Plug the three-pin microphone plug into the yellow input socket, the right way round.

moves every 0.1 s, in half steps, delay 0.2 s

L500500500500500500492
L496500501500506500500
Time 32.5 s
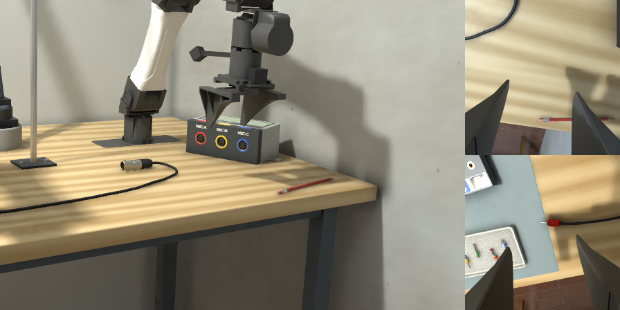C513 R381570520499600503580500560075 L500572608498600501580500560075

L489500504498514498495
L474500510494534497500
L453500515491556495496
L441500517487572494500
L437502516486580496496
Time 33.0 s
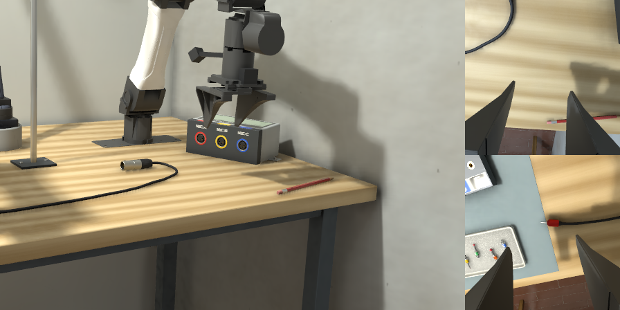C513 R381570520499600503580500560075 L495573610500600499591501541058

L437506516486580498500
L435510516486580500496
L435512516488580502500
L435516514487582504496
L437522516487580506500
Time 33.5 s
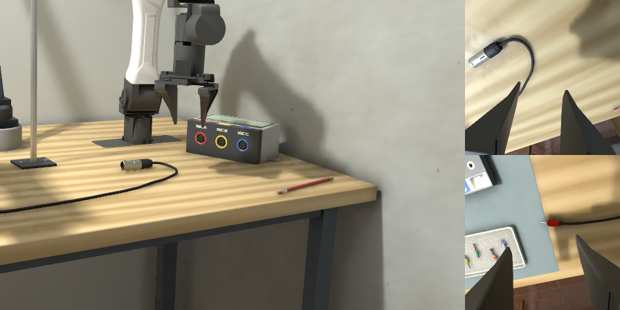C513 R381570520499600503580500560075 L478574614496599487596500473050

L436530520487578508496
L443536517491570509500
L454542511493558507500
L469536507495538503500
L483526505496522501500
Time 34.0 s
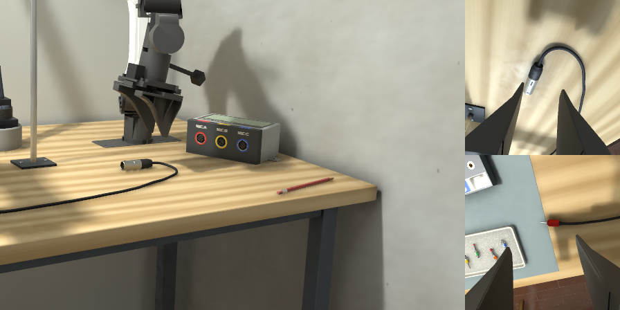C513 R381570520499600503580500560075 L464582618480597486562501421042

L491512503498510502500
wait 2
L498502500
L496508497500498500500
L493514493500494500500
L491526491498492500500
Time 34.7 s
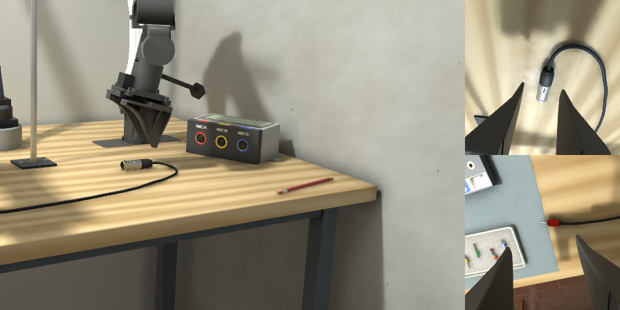C513 R381570520499600503580500560075 L462585618478597486554500416042

L492534489498494498500
L495538493500496498500
L499536496
L500528500
L500516502
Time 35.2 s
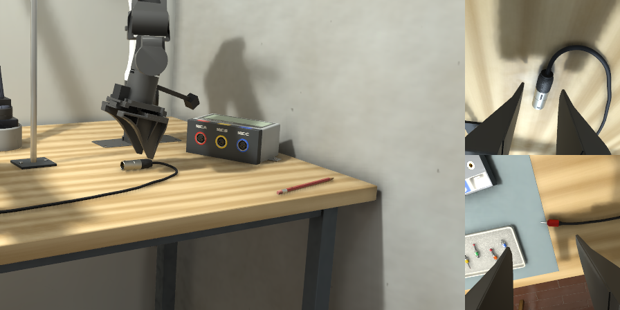C513 R381570520499600503580500560075 L460592616480597484558499418042

L500508502
hold
hold
hold
L504506503500500500486
L506506503500500500460
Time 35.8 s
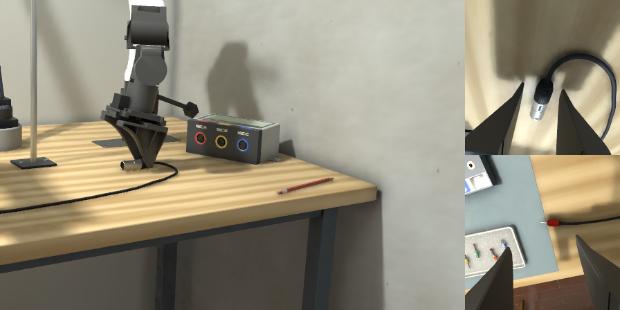C513 R381570520499600503580500560075 L460595616480597484558499418042

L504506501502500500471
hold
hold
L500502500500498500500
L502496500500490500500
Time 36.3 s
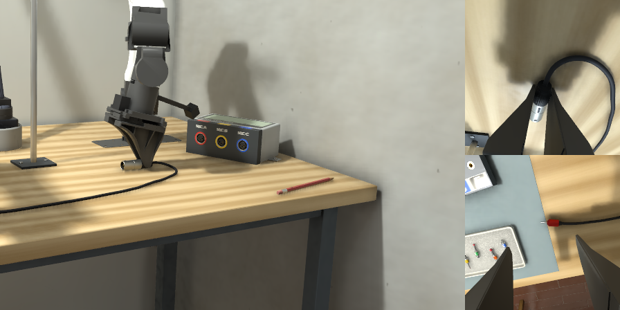C513 R381570520499600503580500560075 L461595616480597484558499418017

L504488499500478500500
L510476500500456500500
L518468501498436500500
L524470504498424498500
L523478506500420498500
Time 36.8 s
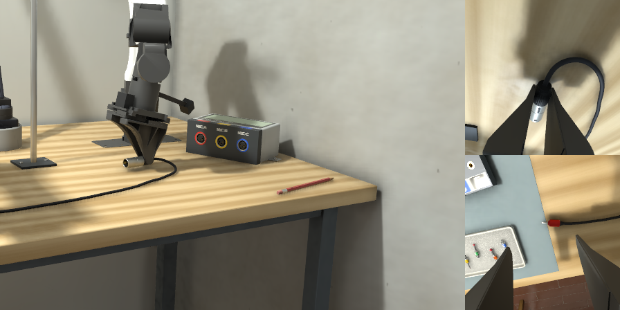C513 R381570520499600503580500560075 L462592617484597480578500437017

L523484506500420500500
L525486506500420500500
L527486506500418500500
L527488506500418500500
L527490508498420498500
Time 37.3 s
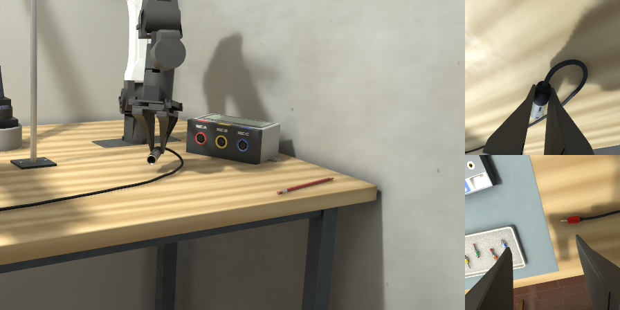C513 R381570520499600503580500560075 L468589619500597476600500502017

L527490508498420498500
L527490510500420500500
L526492512500418500500
L526492512500418500500
L524494512500418500500
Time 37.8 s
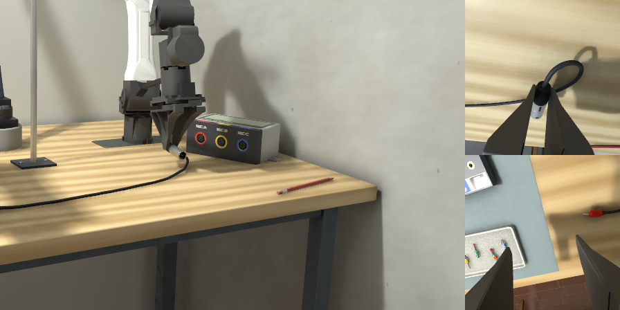C513 R381570520499600503580500560075 L474587621515597482575500566017

L524496512500420500500
L524498512500420500500
L526498514500418500500
L526498514500420500500
L524498514500420500500
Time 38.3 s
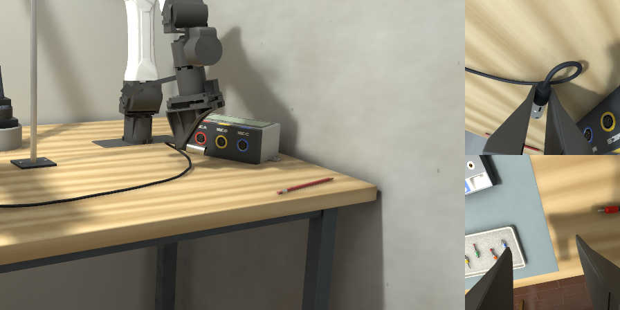C513 R381570520499600503580500560075 L480586625522597496515501599017

L524498512500420500500
L526498514500418500500
L528500516500420500500
L525502518500420498500
L524502518500424498500
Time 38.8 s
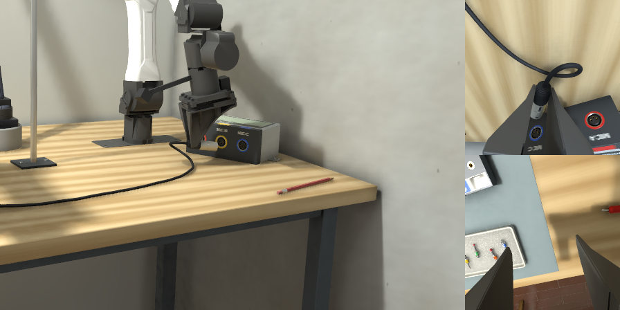C513 R381570520499600503580500560075 L485587628519598511448501585017

L520502517500434498500
L518504515500448500500
L513504510498466500500
L509502505500482498500
L503502505500492498500
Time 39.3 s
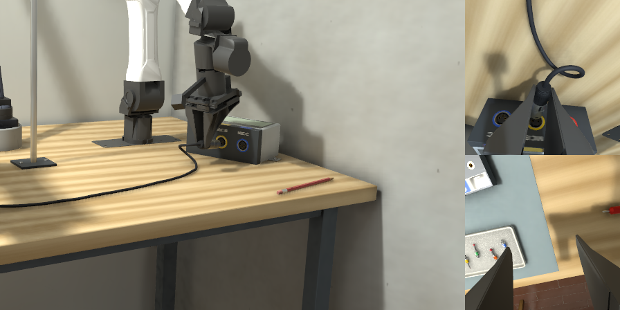C513 R381570520499600503580500560075 L490587632512598518413501550017

L504500503500496500500
L502500502
hold
L502500500
L504498499504500501500
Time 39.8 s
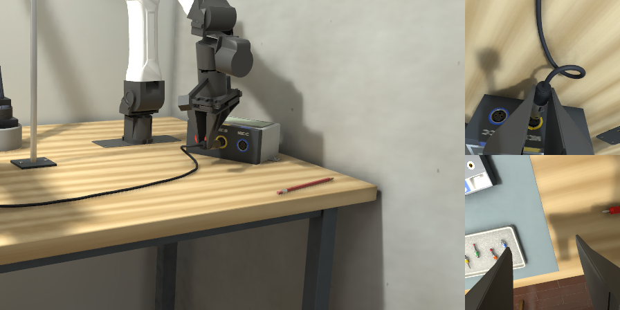C513 R381570520499600503580500560075 L490588632511598518412501547017

L506498499508498503500
L506500501511498506500
L506500503513498506500
L505500505515498508500
L507500505517498509500
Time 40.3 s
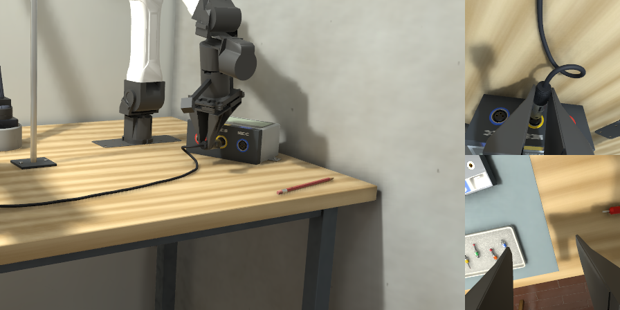C513 R381570520499600503580500560075 L490588632507597525412494547017

L506502503517498509500
L507500505513498506500
L505500505510498504500
L502498502506500501500
L504500503
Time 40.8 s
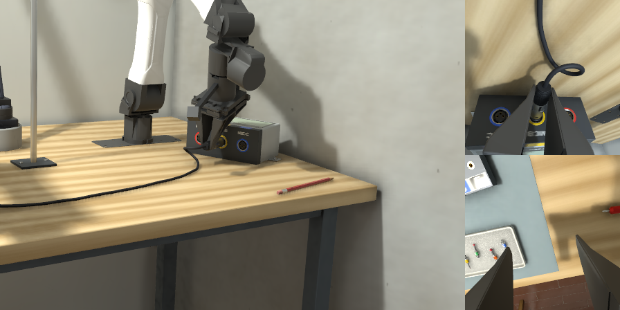C513 R381570520499600503580500560075 L491588633500593536412483544017

hold
hold
L501500508502502500500
L502502514504504501500
L501502516
L504500515502502498500
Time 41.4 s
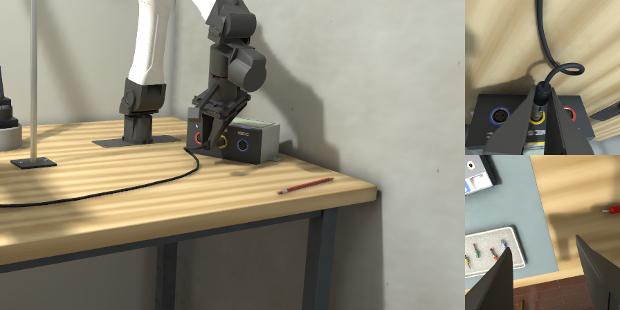C513 R381570520499600503580500560075 L491588634499593537412482545017

L507498519505500497500
L510496526507500497500
L511496530511502496500
L509494534513502496500
L509494534
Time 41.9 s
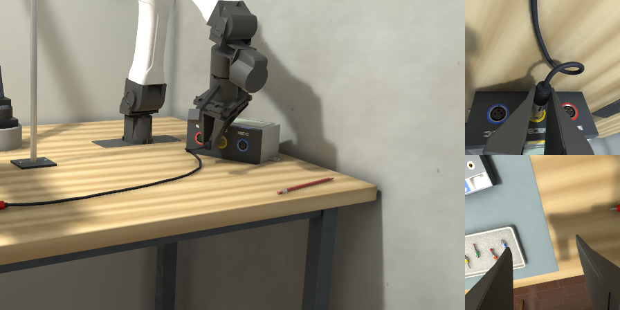C513 R381570520499600503580500560075 L492588637500592538413481545017

hold
hold
L512492551521502493500
L517490570528502492500
L522484593540504490500
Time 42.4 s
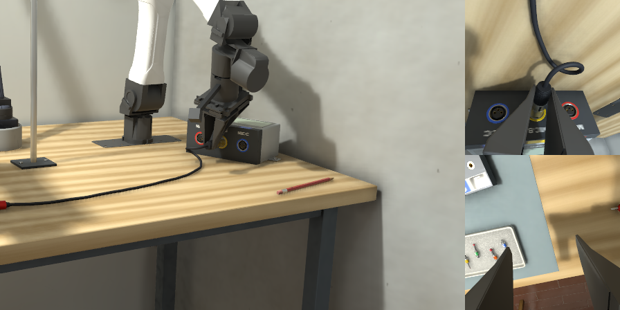C513 R381570520499600503580500560075 L492588637500593538413482546017

L527478614551508488500
L533470637561510483500
L537462654570512481500
L541458666578514480500
L540456670582514480500
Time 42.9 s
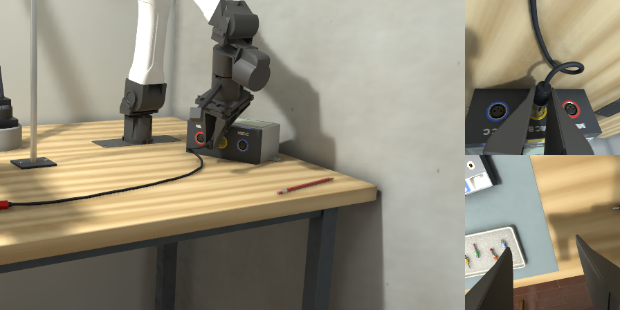C513 R381570520499600503580500560075 L494588640501592539413482545017

L540454670582516480500
L539456664580516482500
L531466636567512484500
L526476605552508488500
L519484574538506492500
L512492542523504496500
L504496515508502499500
L497500491496500501500
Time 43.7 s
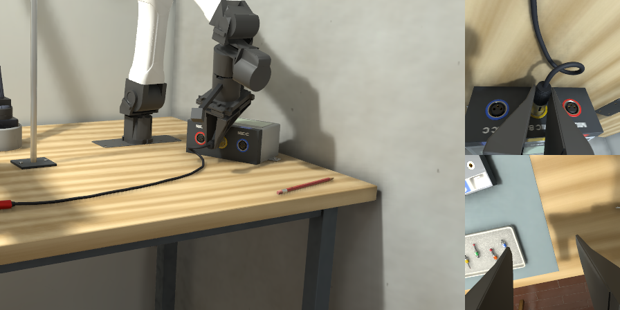C513 R381570520499600503580500560075 L493588639501592539413482545017

L494500477489498504500
L493500469485498506500
L493498469483498505500
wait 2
L498500488492498501500
L500500502496498497527
L500500502498498498500
L498500500
L500500498
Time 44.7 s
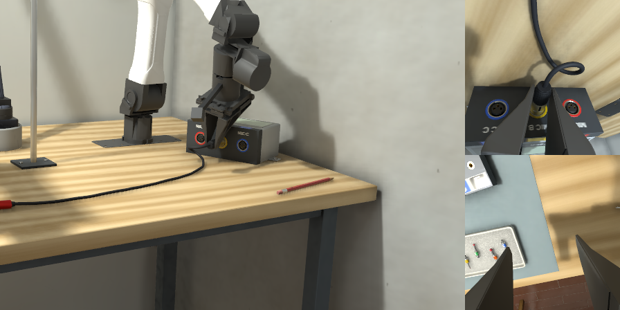C513 R381570520499600503580500560075 L493588639501593538412483545042

L500498498498500500530
L498488498
L499474496496498499500
L500446488490498498500
L499424478483498495500
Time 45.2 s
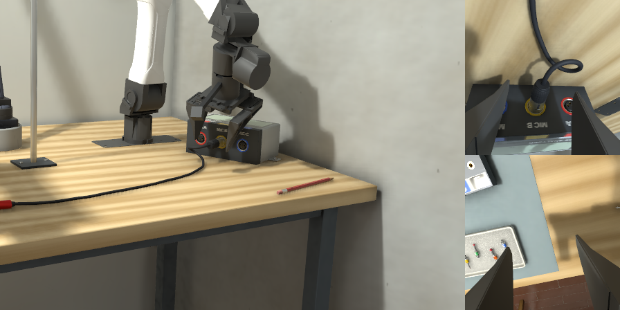C513 R381570520499600503580500560075 L493586639501593537412483545074

L494414473475498490500
L490422472471498489500
L489444478475498492500
L492468487485498496500
L495484493492500497500
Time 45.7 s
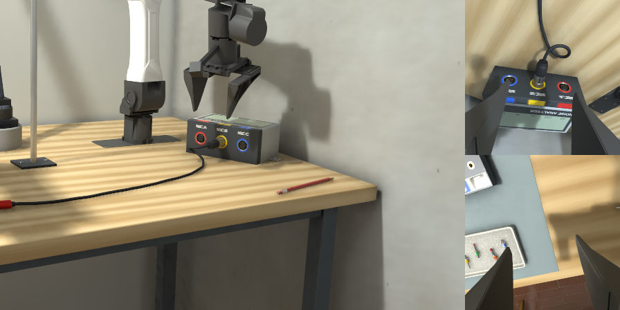C513 R381570520499600503580500560075 L492569633507598519411497546074

hold
hold
hold
hold
hold
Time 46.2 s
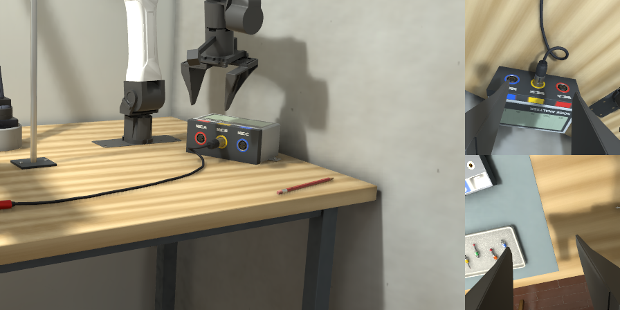C513 R381570520499600503580500560075 L491567632508598516411500545074

hold
hold
hold
hold
hold
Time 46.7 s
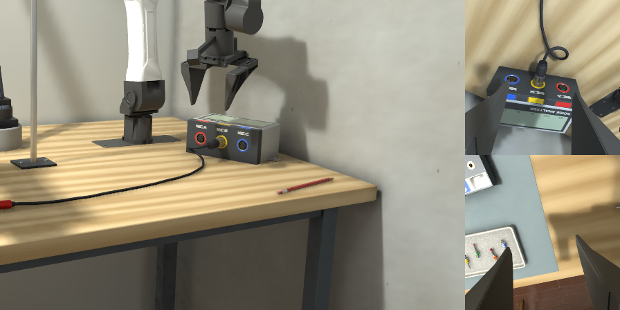C513 R381570520499600503580500560075 L491567632508598516411500545074

done
